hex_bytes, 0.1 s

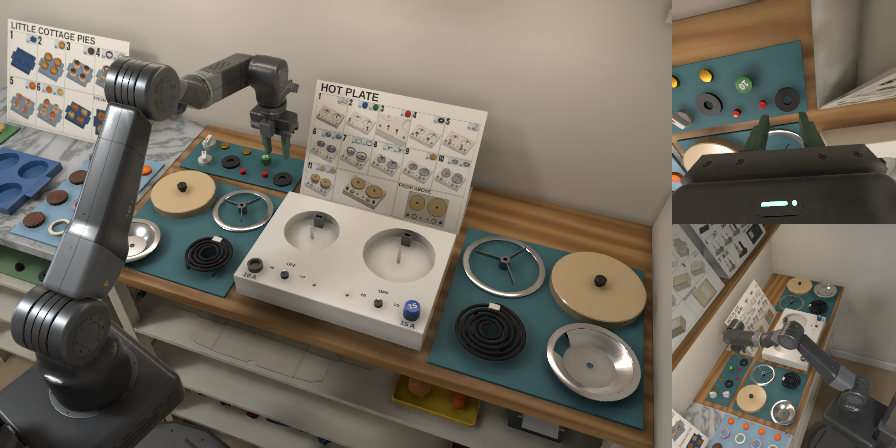R -159 915 1178, 0 100 -1, 90 0 -43, 42. Base. Camera 1019, -1 71 71, 100 1 0

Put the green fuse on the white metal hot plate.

8B073384C7FB80772B9EF800800800
